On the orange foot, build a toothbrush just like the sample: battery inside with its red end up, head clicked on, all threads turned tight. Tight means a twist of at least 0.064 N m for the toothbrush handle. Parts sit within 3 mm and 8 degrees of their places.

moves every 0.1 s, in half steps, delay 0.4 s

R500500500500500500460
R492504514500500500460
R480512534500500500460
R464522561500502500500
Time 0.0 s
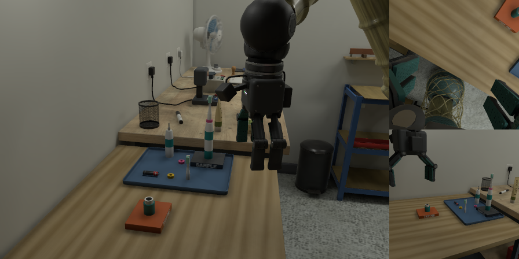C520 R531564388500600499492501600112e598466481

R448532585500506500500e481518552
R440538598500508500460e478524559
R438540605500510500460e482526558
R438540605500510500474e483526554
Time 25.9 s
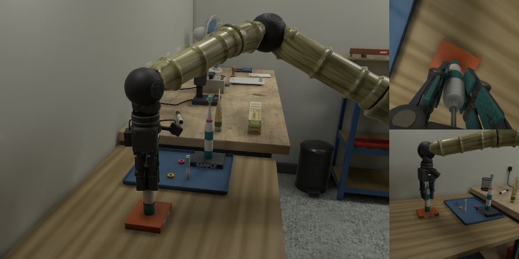C520 R474599426500600500497500400026e557518511

R502500498500608500500
R502500498500612500500
R502500498500612500500e514464463
R502500498502612500500
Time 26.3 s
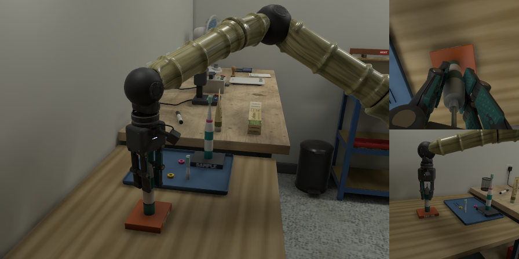C520 R474599426500600500431500428026e559512507

R502500498502612500500e515462457
R502500498502612500500
R502502498500612500500
R502502498500614500500
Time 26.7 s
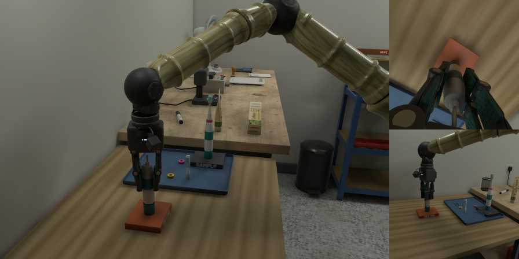C520 R474599426500600499400500503026e562504500

R502502498502612500500e518470444
R502502498502612498500
R502502498502612498500
R502502498502612500500
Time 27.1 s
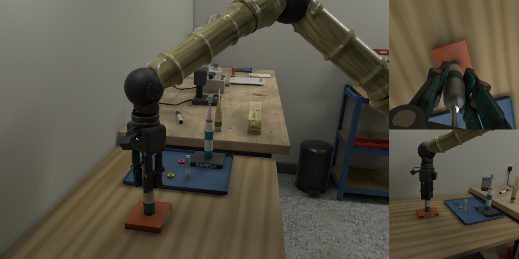C520 R474599426500600499436501577026e566496490

R502502498502614500500e520476429
R502502500502612500500
R502502500502612500500
R502502500502612500500
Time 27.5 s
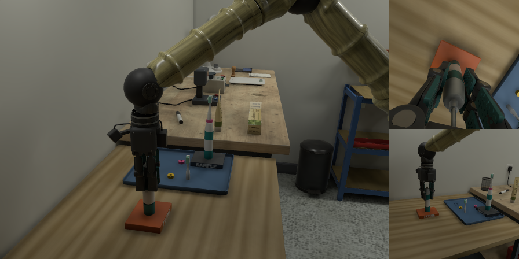C520 R474600426500600499515501599026e570489478

R502502500504612499500e516494420
R500502500504612497500
R500502500502598498500
R500500500502580500500
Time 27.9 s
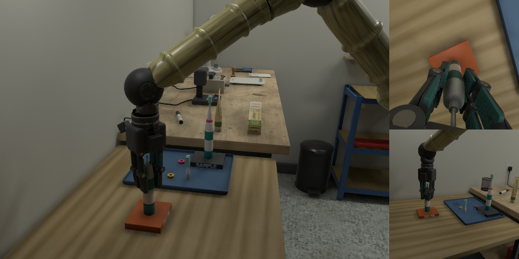C520 R474600426500600499584501554026e574485463

R500500500502550500500
hold
hold
R500500500500500500500
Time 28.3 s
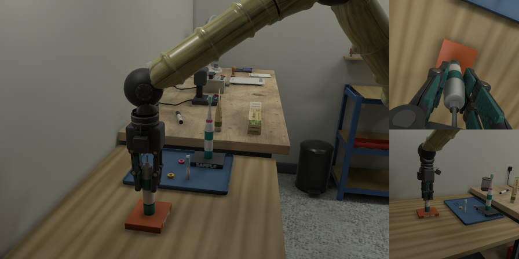C520 R474600425500600499598500480026e578484447

hold
R500500500500500500516
hold
hold
hold
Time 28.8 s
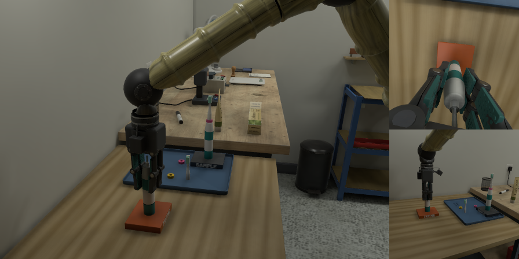C520 R474600425500600499594500465026e579484442

R502500500500492500500
R500500500500466500500
R500500500500436500500
R500500500500412500500e485498564
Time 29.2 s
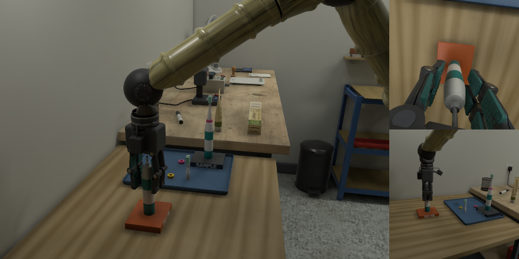C520 R474600425500600499594500465043e579484442

R500500500500396500500
R500500500500388500500
R502500498500388500500
R502500498500388500500e480516579
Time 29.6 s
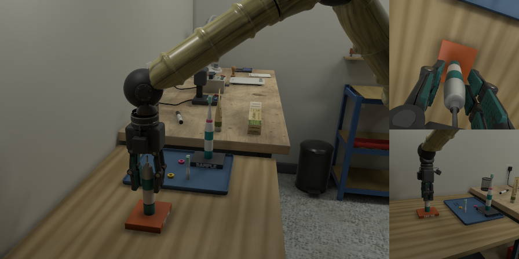C520 R474600425500600499599500489043e578484446

R500500500498388498500
R498500502498388498500
R500498500500388500500
R501498496500388500500
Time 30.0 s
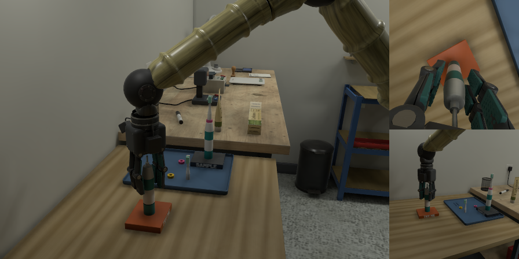C520 R474600425500600500576500565043e574485462

R502498498500388500500e479532567
R500502500498388500500
R500502502498390500500
R502500498500388500500
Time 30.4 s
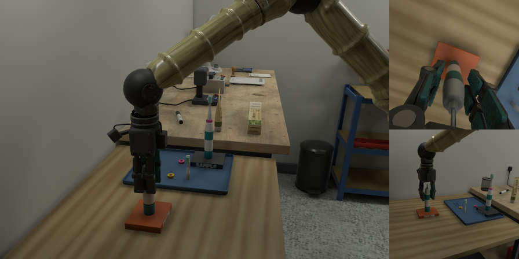C520 R474600426500600500501500600043e570490478

R502498498500388500500e480540548
R500500498500388500500
R500502502500388500500
R502500500500388500500e482540538
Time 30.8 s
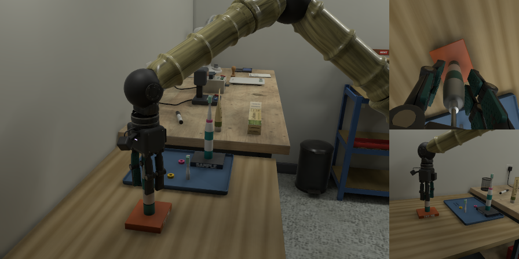C520 R474600426500600499426500567043e566497491

R502498498500390500500
R500500500500390500500e483540531
R500500498500392500500
R500500500500394500500
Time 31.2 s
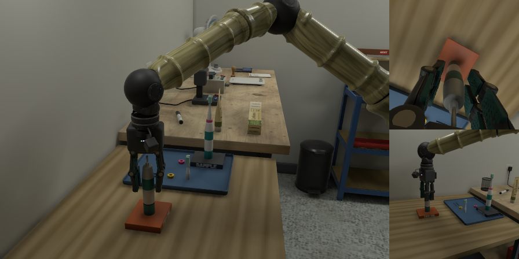C520 R474600426500600500401500489043e562505500

R502500500500396500500e488534523
R502500500500410500500
R500500500500430500480
R500498498500460500500
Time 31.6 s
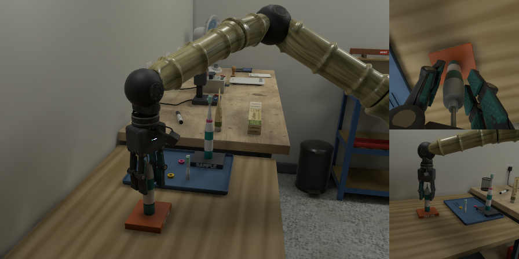C520 R474600426500600500433500425043e559513507

R502498498500486500500
Re496506503
R502500498500506500500
R502500498500530500495
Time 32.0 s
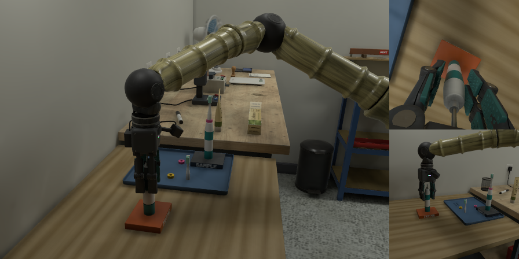C520 R474600426500600499504499400040e557519511

R502500498500556500500
R502500498500582500500e507478482
R502500498500600500500
R502502498500606500500
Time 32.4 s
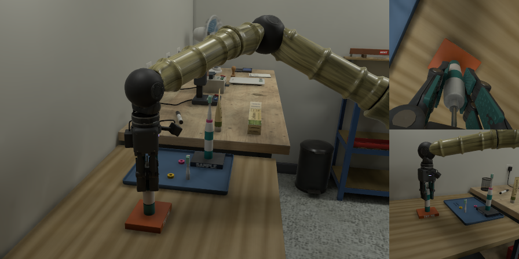C520 R474600426500600499509499400027e557519512

R502502498500608500500e510468474
R502502498500610500500
R500502498500612500500
R502502498500612500500e512464463
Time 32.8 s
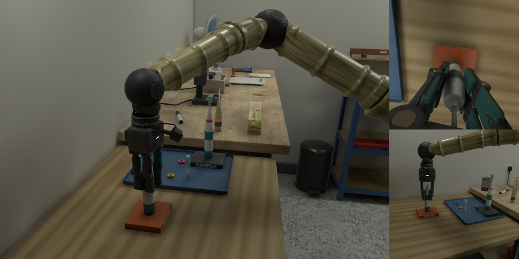C520 R474600426500600500454499411027e558514509

R502502498502612500500
R500502498500612498500
R500502498500612500500e514466455
R500504498502612500500
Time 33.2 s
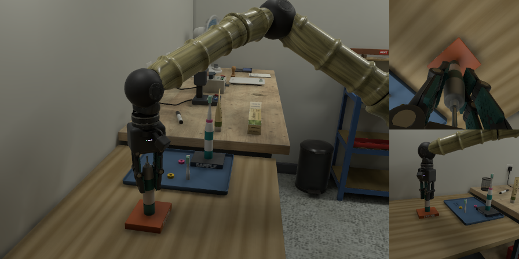C520 R474600426500600499404500473027e561507502

R500504498502612500500
R500504498502612500500e518466442
R500504498502612500500
R500504500502612500500
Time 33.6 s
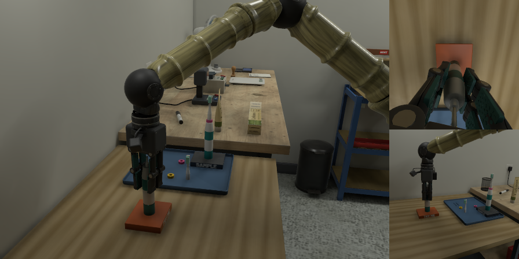C520 R474600426500600499416500555027e565499494

R500504498502612500500e520474431
R500504498502614500500
R500504500502612500500
R500504500502612500500e519486423
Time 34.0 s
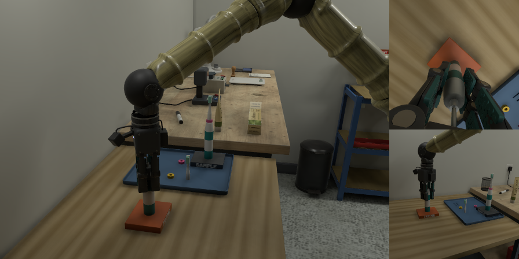C520 R474600426500600499485501599027e568491482

R500504500502612500500
R500504500502612500500
R500504500504612497500e516498418
R500504500504598497500
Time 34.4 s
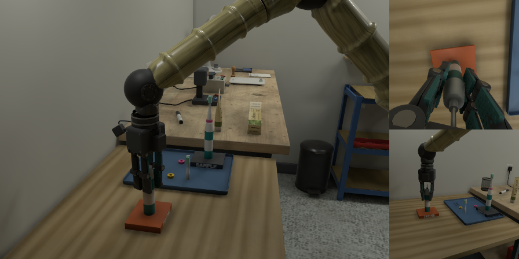C520 R474600426500600499565501576027e573486467

R500504500502578500500
R500504500502548500500
R500504500502520500500
hold
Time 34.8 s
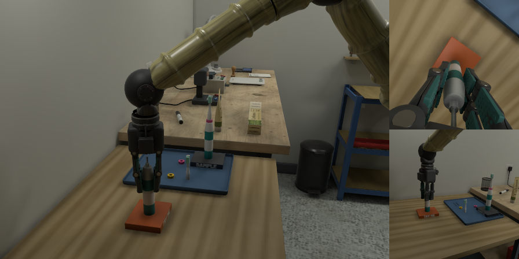C520 R474600425500600499600500502027e577484451

hold
R500502500500500500518
hold
hold
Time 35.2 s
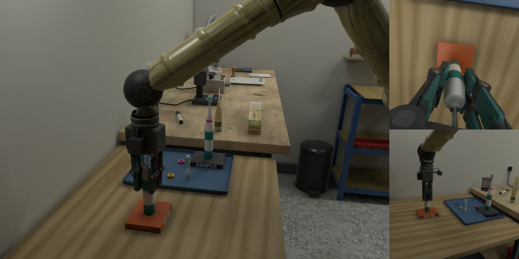C520 R474601425500600500594500466027e578485442

hold
R502490500
R500468500
R500438500
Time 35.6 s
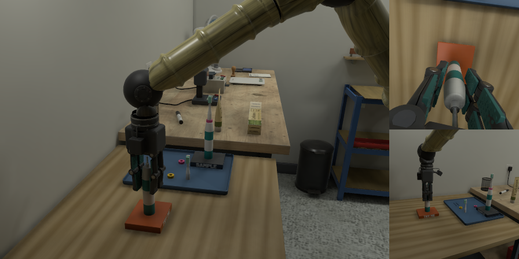C520 R474601425500600500594500465043e578485442

R500408500e528472511
R502396512500500500495e530468521
R501406540500498500500
R501434575500494500500
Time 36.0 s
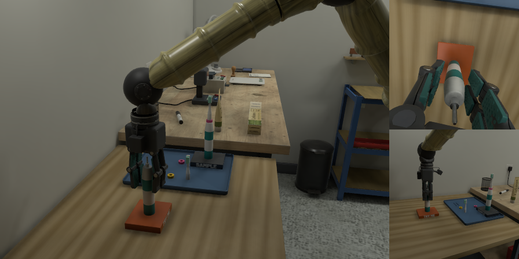C520 R474598426500600500594500465045e579484442

R505478605500492498500
R509512620500492498500
R514532623500490500500e502488579
R519540618500490500500e502492579
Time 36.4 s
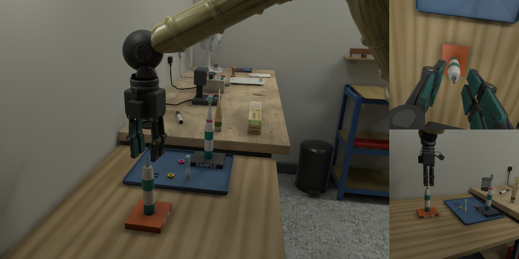C520 R474577429500600500594500466040e586477446

R522544614500490500500e501496575
R526550611502490500500e503498571
R530556608502490500500
R531560606500492500500
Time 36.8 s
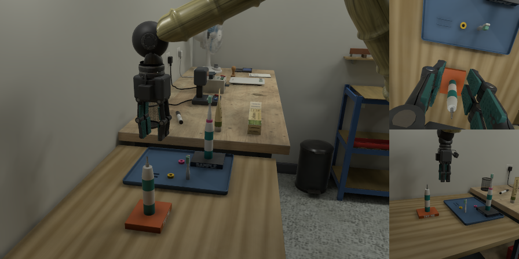C520 R476577454500600499596500472040e587473462

R535564601
R535570593502498500500
R535574579
R529570560e489516543
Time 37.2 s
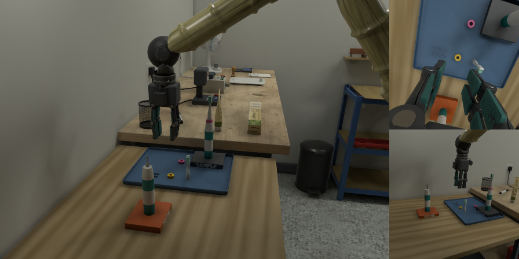C520 R481588479500600500598500479040e587473478

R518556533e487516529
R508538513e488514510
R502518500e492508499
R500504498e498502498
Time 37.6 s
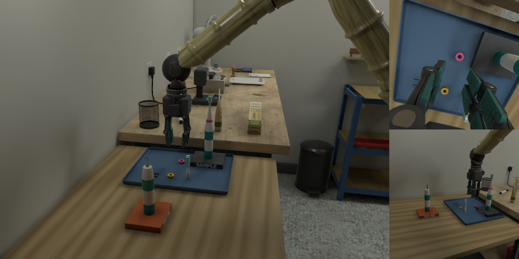C520 R489604500500600500598500482040e586476490

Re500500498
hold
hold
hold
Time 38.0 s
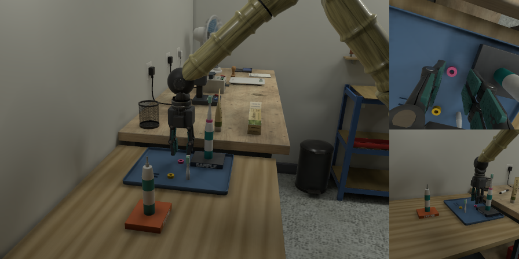C520 R491613504500600500598500481040e584479494

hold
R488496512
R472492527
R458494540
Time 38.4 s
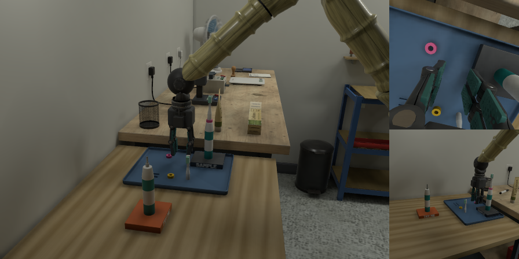C520 R491613504500600500598500481040e584479494

R453500545
R460504538
R472508525
R486504513500500502500
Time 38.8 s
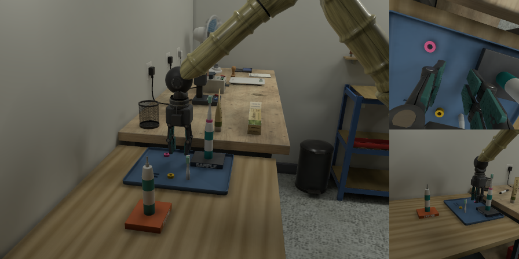C520 R488612507500600500598500481040e583480496

hold
hold
hold
hold
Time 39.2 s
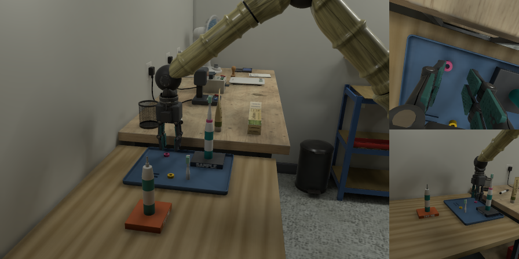C520 R480613515501600500598499481040e578486500

hold
R491500506
R481502509500500500489
R485512509
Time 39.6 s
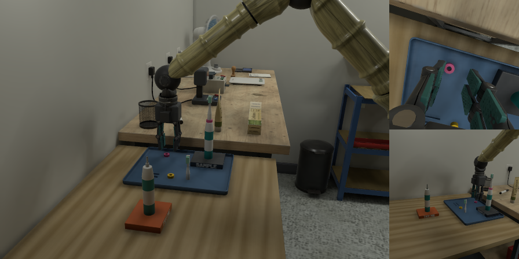C520 R479613516500600500598500481040e577486500

R496522503
R500524498
R502524498
R500522500
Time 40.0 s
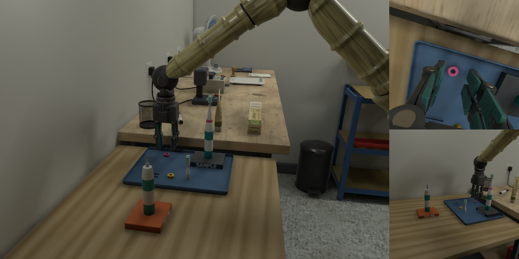C520 R477613517500600500598500481032e576488501

R500516500
hold
R502502498500500500484
hold
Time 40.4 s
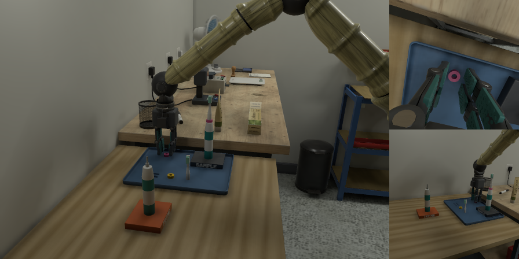C520 R477619517500600500598500482029e574490501

hold
hold
hold
hold
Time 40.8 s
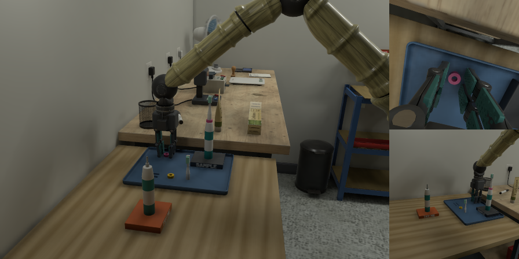C520 R477621517500600500598500481023e573491501

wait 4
R502476498
R501452492e520478498
R499434462e523468482
R499430427e523464457
R496434401e520464440
R497440391
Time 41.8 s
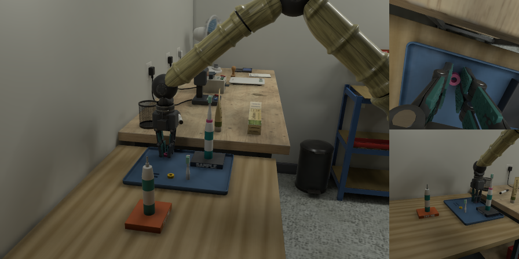C520 R477620517500600500598500481017e573491501

R498444389
R498446387
R498446387e517480438
R496446387e516484440
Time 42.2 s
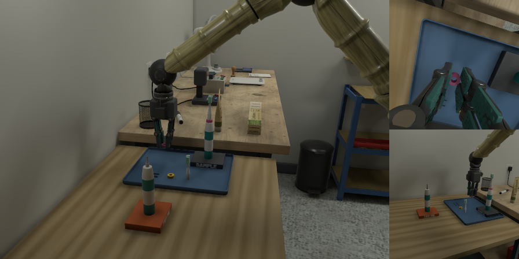C520 R476607506500600500598500481017e578483493

R496448387e515486438
R496448387e513488439
R496446385e513492439
R498448385e513496439
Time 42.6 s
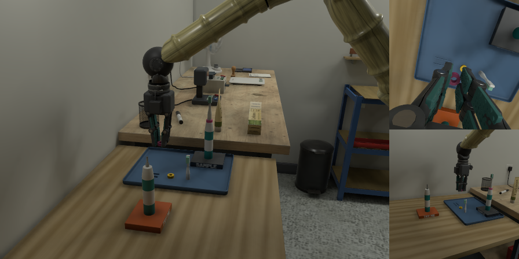C520 R476593479500600500598500482017e582478477

R496450387e511498439
R497458393e508502444
R497476407500500500500e503506451
R499496427e497510462
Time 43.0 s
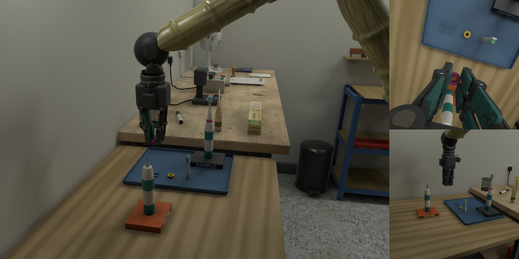C520 R475582454500600500598500482017e585475463

R497514460
R498522488
R500516500
R502508502
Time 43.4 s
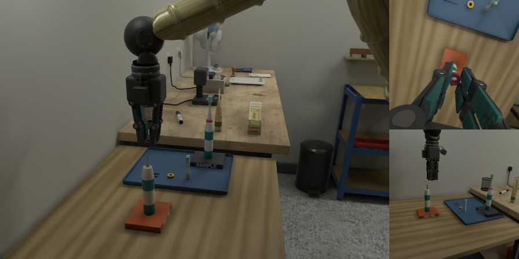C520 R474573430500600500598500482017e587476450

R502504500
hold
hold
hold
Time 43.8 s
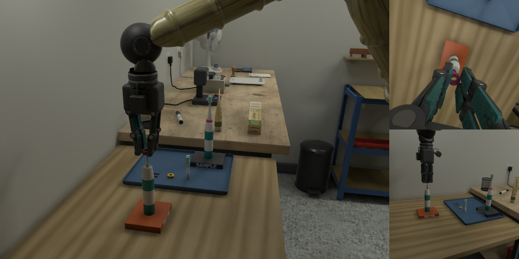C520 R474576425500600500598500482017e585477447

hold
R500510500
R500520500
R500522500
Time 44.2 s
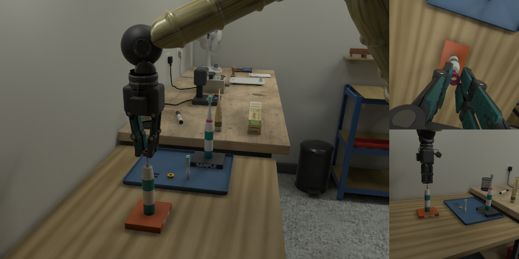C520 R474577425500600500598500482017e585477447

R500518500
R500514500
R500512500
R500510500
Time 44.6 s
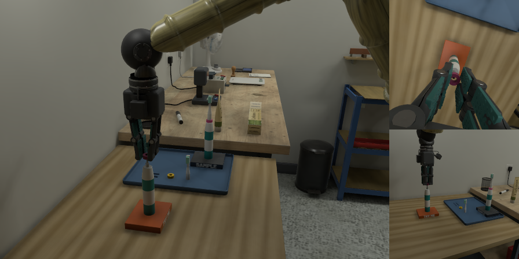C520 R474580425500600500598500482017e585478447

R502508500
hold
hold
hold
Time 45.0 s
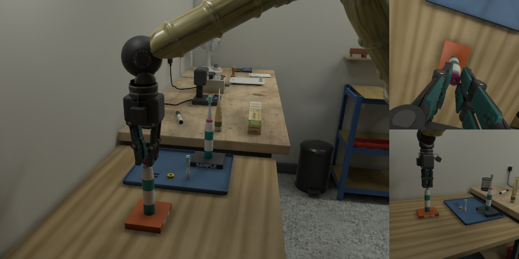C520 R474583425500600500598500482017e583479447

R500504498
R500508498
R500506500
R500502500500500500515
hold
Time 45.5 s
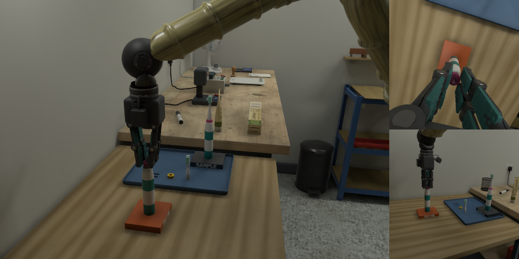C520 R474584425500600500598500482017e583479447

hold
hold
hold
hold
R502496500
